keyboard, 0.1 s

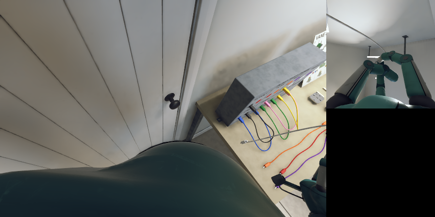R 390 336 92, 27 -49 83, -15 -87 -47, 20, tips 0 29 106, 9 5 147, -13 8 151. Base. Head 18 61. Camera 1634, 0 87 49, 100 0 0

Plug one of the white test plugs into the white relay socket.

> x15 B 0 0 -0.7
